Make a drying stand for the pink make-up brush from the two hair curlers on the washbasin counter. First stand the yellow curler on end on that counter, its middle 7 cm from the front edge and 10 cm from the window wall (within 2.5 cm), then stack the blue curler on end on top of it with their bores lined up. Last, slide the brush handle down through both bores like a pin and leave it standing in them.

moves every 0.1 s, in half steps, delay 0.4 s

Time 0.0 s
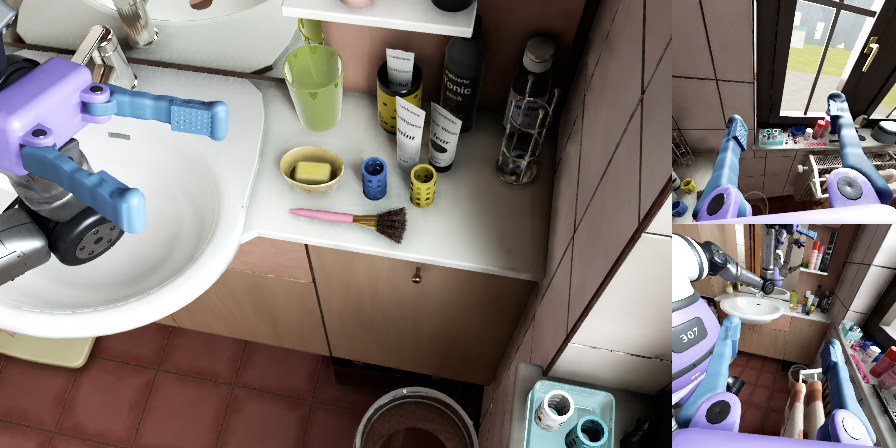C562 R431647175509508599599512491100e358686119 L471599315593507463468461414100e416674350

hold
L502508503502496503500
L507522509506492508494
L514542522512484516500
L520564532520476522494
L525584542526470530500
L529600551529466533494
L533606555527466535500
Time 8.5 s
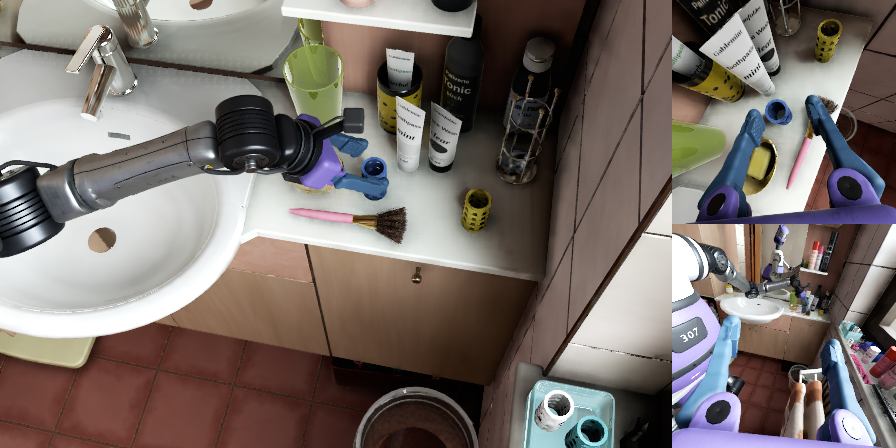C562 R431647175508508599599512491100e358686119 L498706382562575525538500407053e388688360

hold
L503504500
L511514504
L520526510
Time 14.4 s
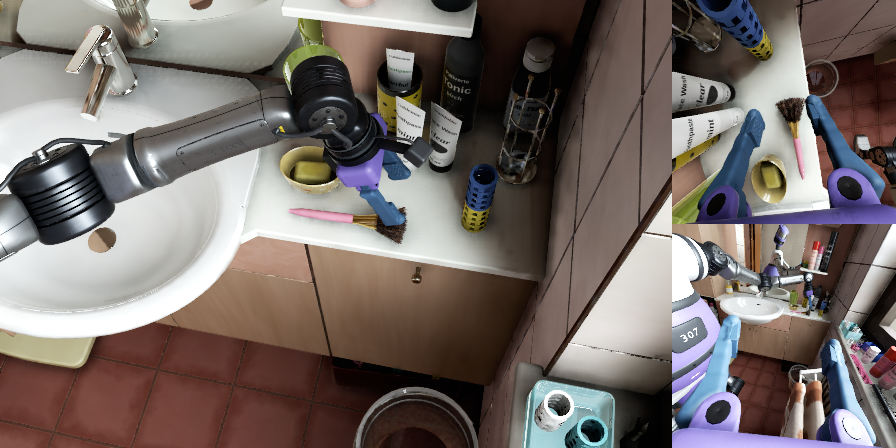C562 R431647175508508599599512491100e358686119 L508707370535593495482501402054e412670355

hold
L506518498
L510536497
L515550496
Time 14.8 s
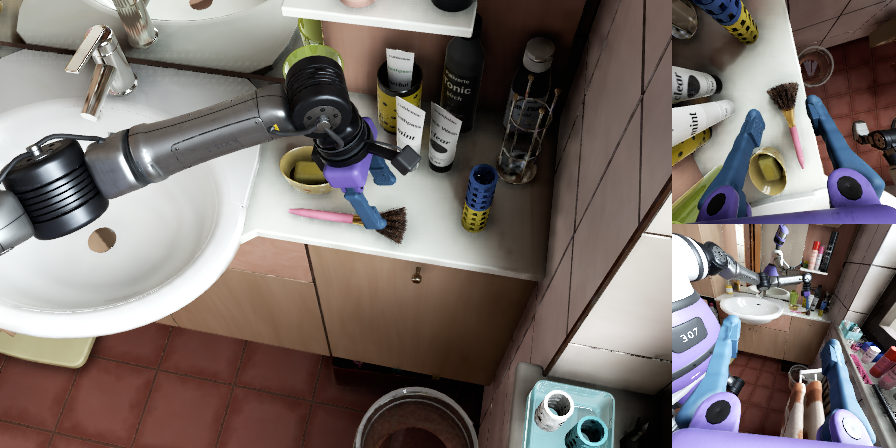C562 R431647175509508599599512491100e358686119 L504709370530595492477500403054e411670357

L518554496
L515548496
L512536499
L507520499
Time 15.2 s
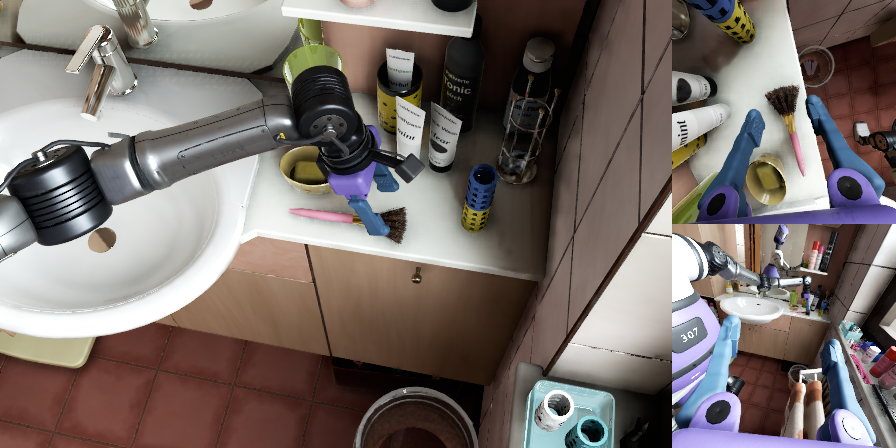C562 R431647175509508599599512491100e358686119 L506716369530595492477500403054e412672354

hold
hold
L500500500500500500472
hold
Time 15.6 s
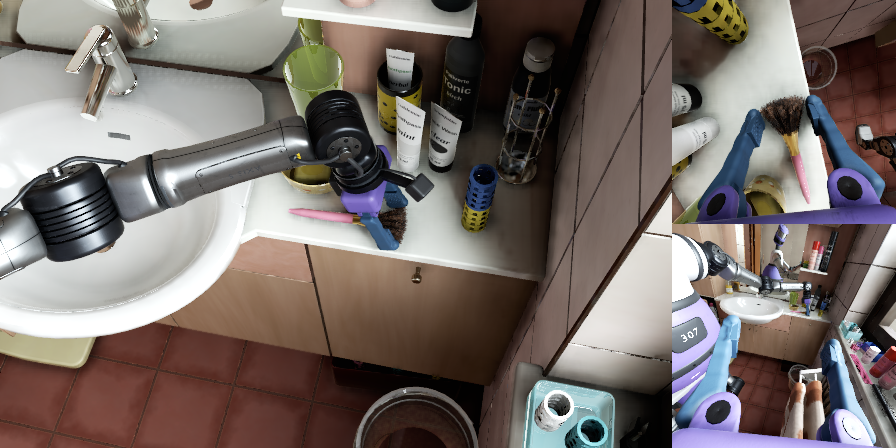C562 R431647175509508599599512491100e358686119 L509724369530595492477500403054e415674351

hold
hold
hold
hold
L500498500500500500494
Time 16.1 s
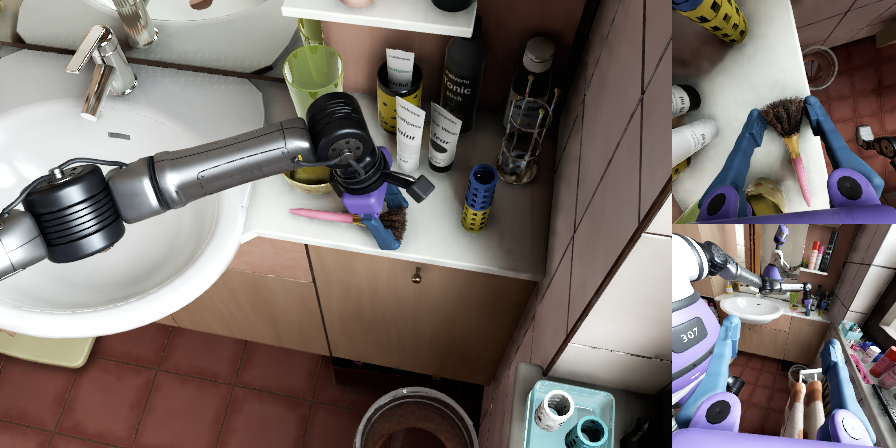C562 R431647175509508599599512491100e358686119 L509724369530595492477500403030e415674350

hold
L500500500
hold
hold
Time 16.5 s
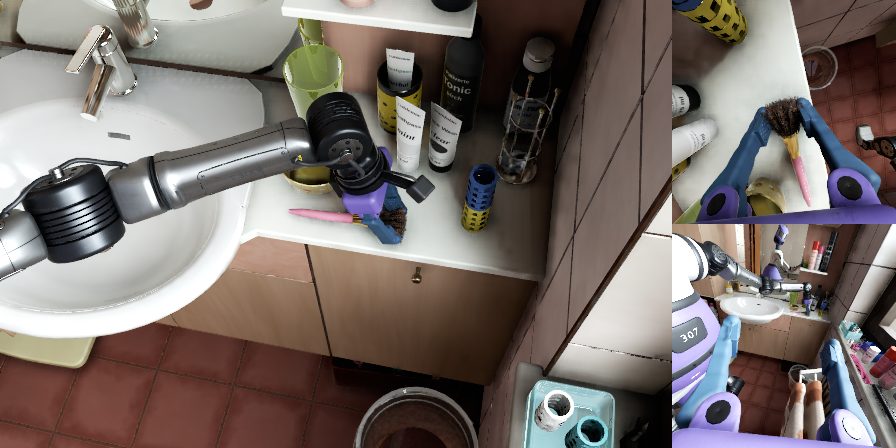C562 R431647175509508599599512491100e358686119 L509724369530595492477500403030e415674350

L500484500501498494500
L503468500503498488500e479506519
L511446501503500478500e468506525
L522428503504500466500e461502531
L534412504506500455500e455502530
L544404504505500445500e459510522
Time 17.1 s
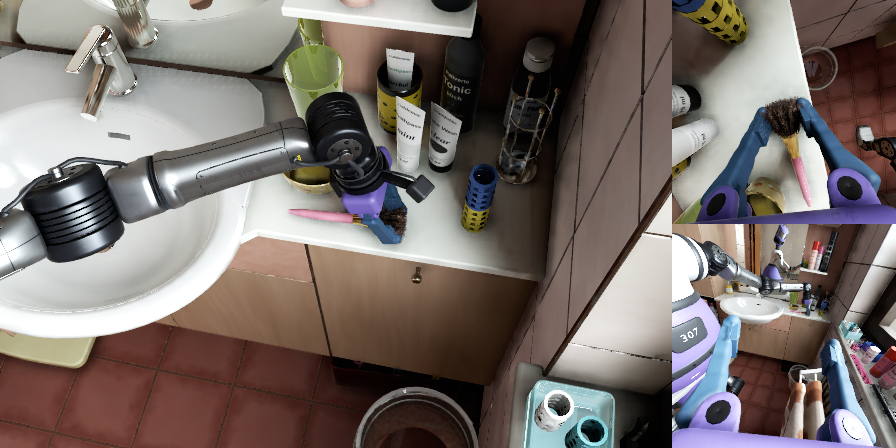C562 R431647175509508599599512491100e358686119 L509722369533594493477501403030e413675353

L548404503504498441500e466518511
L546406504503496442500e476526501
L544408504500494442500e485532491
L541410504496492442500e494536482
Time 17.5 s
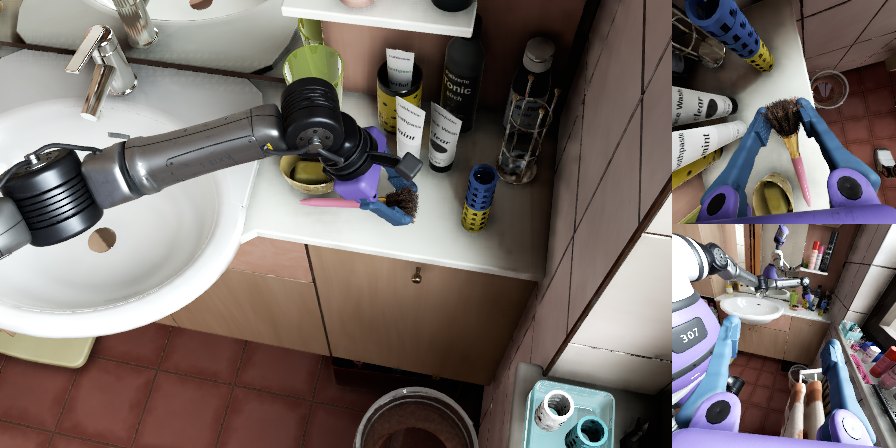C562 R431647175508508599599512491100e358686119 L515705369558581497479511403030e404676359

L538414503493488442500
L537418502490488442500
L536418500488488443500
L534420501488488446500
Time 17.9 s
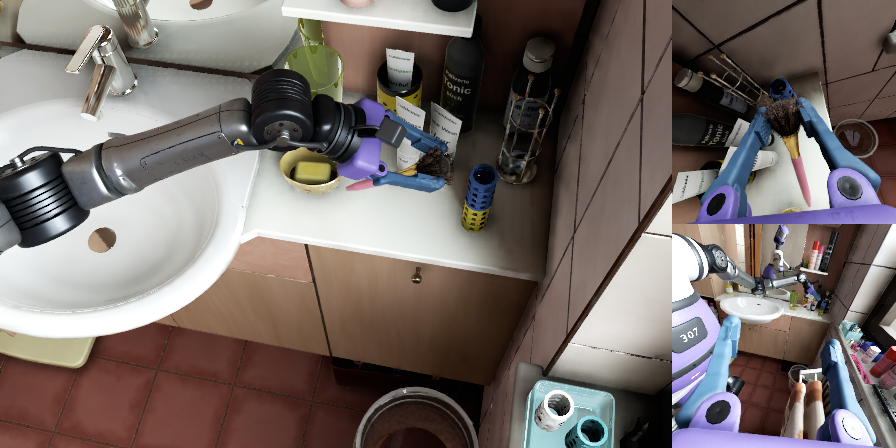C562 R431647175508508599599512491100e358686119 L525684370587549500489519402030e401682357

L530424502488488449500
L526432500489490453500
L519450498493492465500
L511468501496494478500
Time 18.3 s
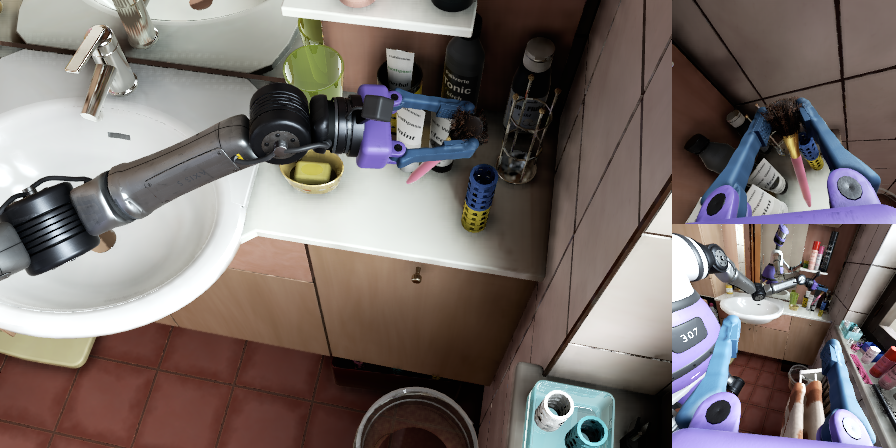C562 R431647176509508599599512491100e358686119 L533666371599508506505512401030e405689349

L506484501497498490500
hold
hold
L500500500500500500500
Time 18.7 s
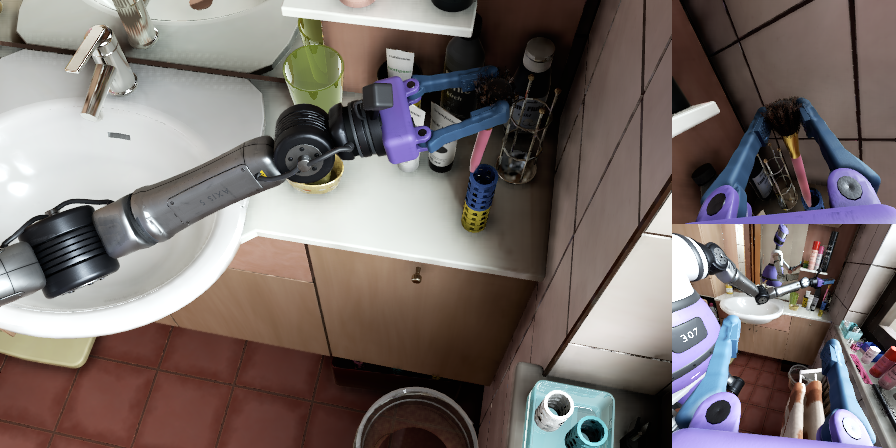C562 R431647175509508599599512491100e358686119 L537654371597481513514502401030e410689345

L500504500
L500520500
L500538500
L500564500
L500584500
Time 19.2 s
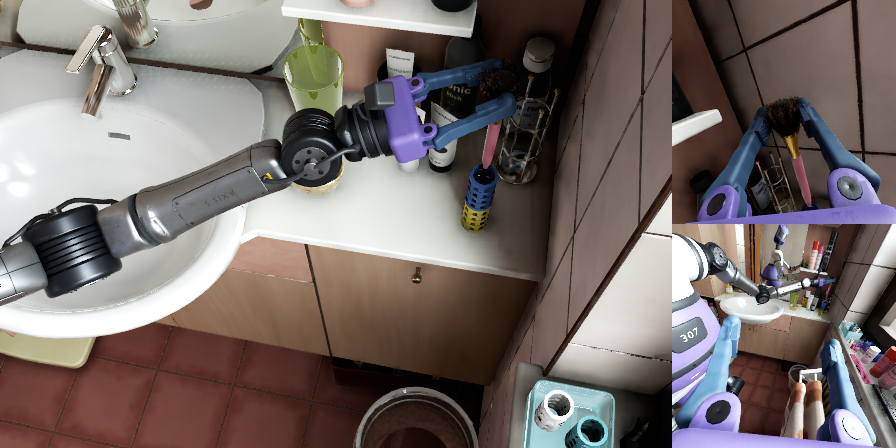C562 R431647175509508599599512491100e358686119 L538652371596476514515500401030e410688345

L500594500
L501592502
L500584500
L500570500
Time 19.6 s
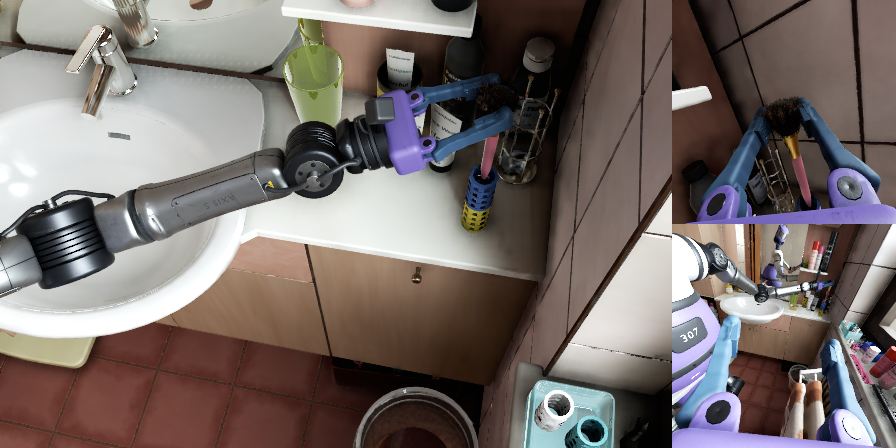C562 R431647175509508599599512491100e358686119 L538660371596476514515500401030e407687349

L500552500
L500530500
L500514500
hold
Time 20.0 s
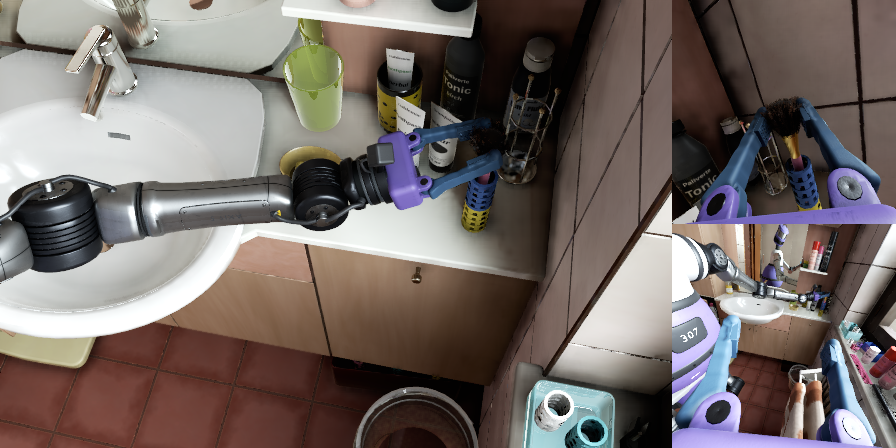C562 R431647175509508599599512491100e358686119 L538680371596476514515500401030e406684352

hold
hold
L500500500500500500530
hold
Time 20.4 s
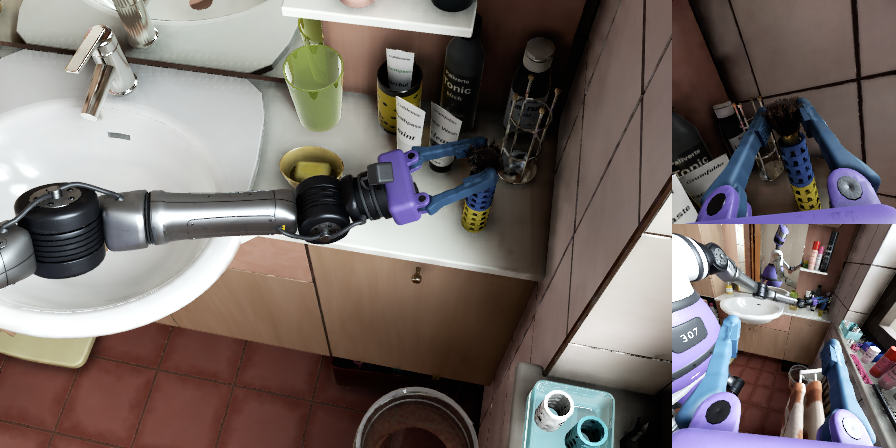C562 R431647175509508599599512491100e358686119 L538688371596476514515500401030e408684351

hold
hold
hold
hold
L493498498500502500500
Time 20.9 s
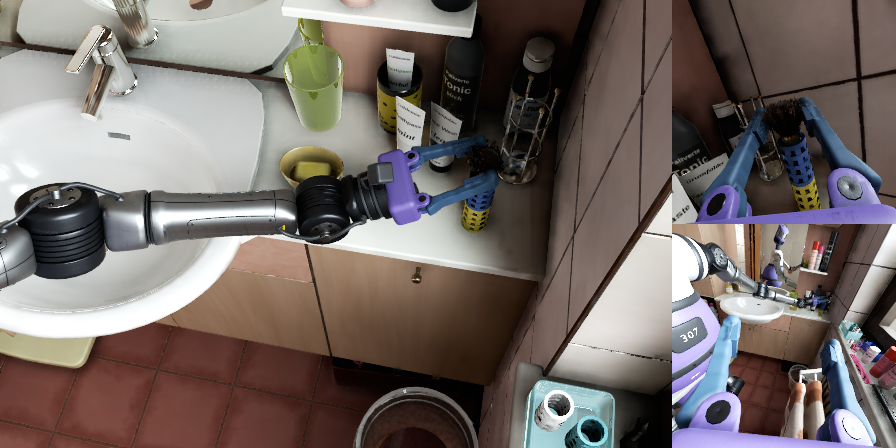C562 R431647175509508599599512491100e358686119 L538688371596476514515500401058e408684351

L479496496500506500500
L459490494500510500506
L439484487500516500500e434484552
L430478479500522500516e427466559
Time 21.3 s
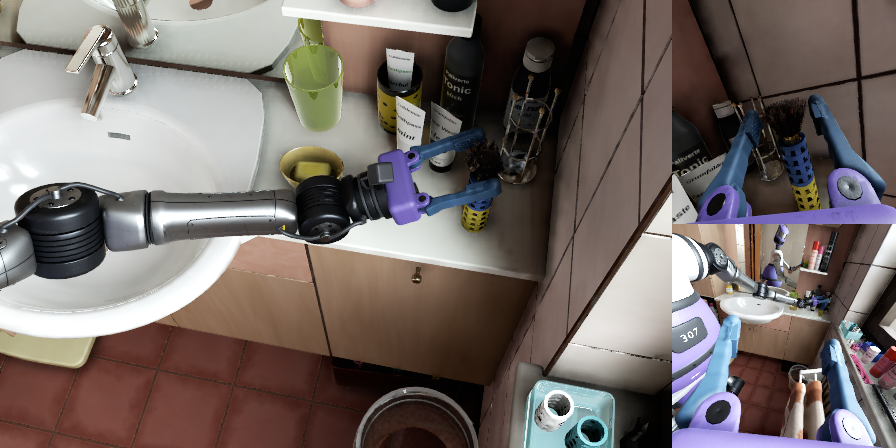C562 R431647175509508599599512491100e358686119 L538688371596476514514500401060e407684351

L431472473500526500500e433446560
L444474470502522499504e451444548
L462482477500516497500e472458529
L480488488499510498500
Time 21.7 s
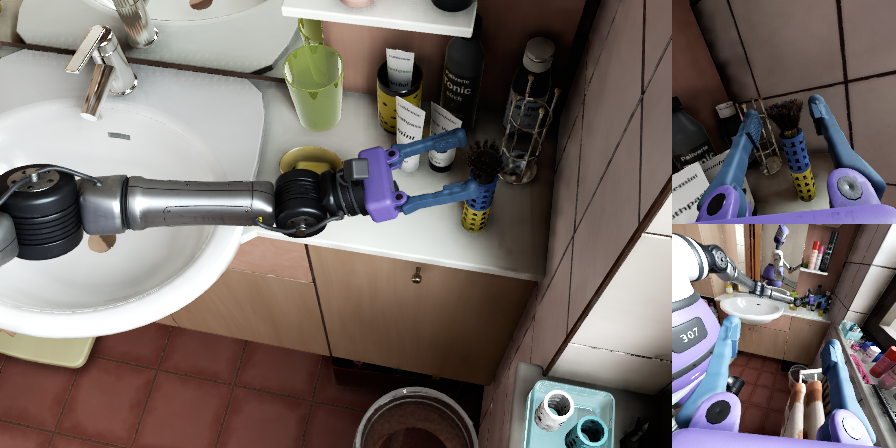C562 R431647175508508599599512491100e358686119 L528685369597477505505500400068e394680362

L493494495
hold
hold
hold
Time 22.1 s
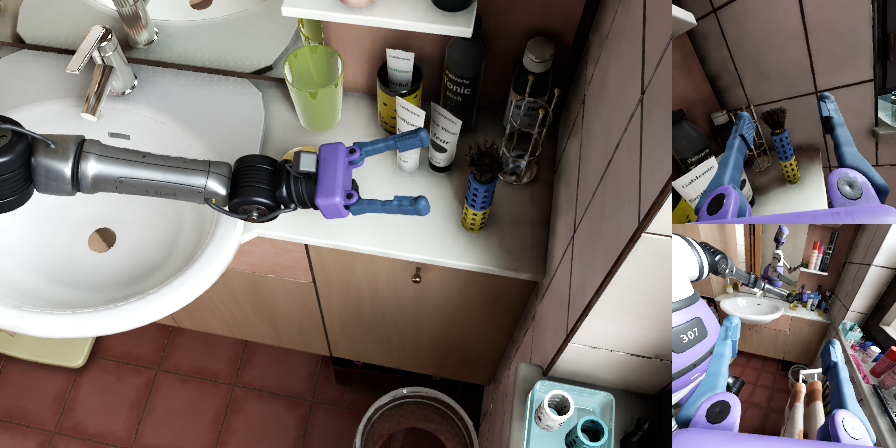C562 R431647175508508599599512491100e358686119 L517680363597476491491500400080e386671369

hold
hold
hold
hold
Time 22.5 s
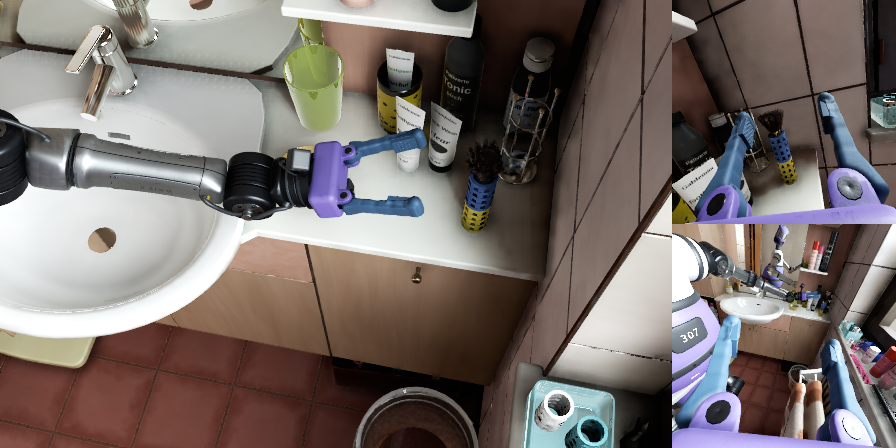C562 R431647175509508599599512491100e358686119 L516680363597476490490500401080e386671369

hold
hold
hold
hold
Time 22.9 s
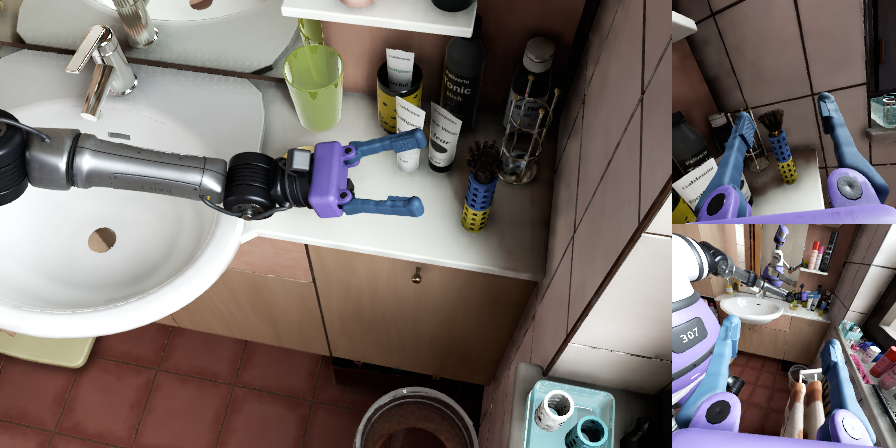C562 R431647175509508599599512491100e358686119 L516680363597476490490500401080e386671369

hold
hold
hold
hold
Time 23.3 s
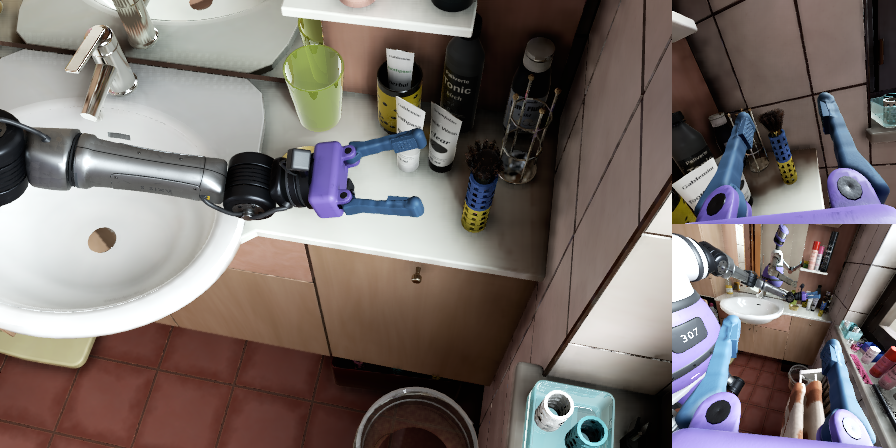C562 R431647175509508599599512491100e358686119 L516680363597476490490500401080e386671369

done
